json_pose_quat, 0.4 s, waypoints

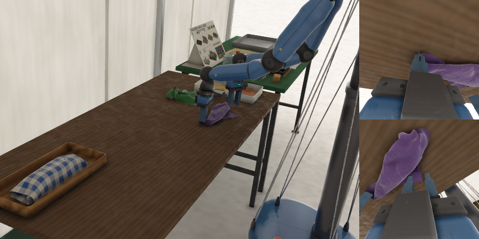R 451 -50 865, 1 -1 -100, -61 -79 0, 31. L 539 155 828, 0 0 -100, 2 -100 0, 2. Base. Camera -43 1965 1632, 33 -86 -40, -92 -39 7
{"right": {"position": [0.451, -0.050, 0.865], "rotation": [0.001, 0.946, -0.325, 0.005], "gripper": 0.031}, "left": {"position": [0.539, 0.155, 0.828], "rotation": [0.002, -1.000, -0.010, -0.001], "gripper": 0.002}, "base": [0.000, 0.000, 0.000]}

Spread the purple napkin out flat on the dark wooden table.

{"right": {"position": [0.445, -0.043, 0.863], "rotation": [0.002, 0.941, -0.337, 0.001]}, "left": {"gripper": 0.005}}
